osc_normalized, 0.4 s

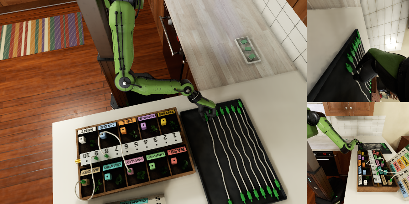R 464 -497 954, 13 -63 -77, 99 15 4, 5, tips 15 32 124, 16 61 125, 7 43 74, -10 40 66. Base. Camera 216 -874 1934, -3 43 -90, 100 3 -2

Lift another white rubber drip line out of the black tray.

[0.014, -0.021, -0.140, 0.022, 0.015, -0.014, 0.89, 0.000, 0.000, 0.000, 0.000, 0.000, 0.000, 0.000, 0.000, 0.000, 0.000, 0.000, 0.000, 0.000, 0.000, 0.000]
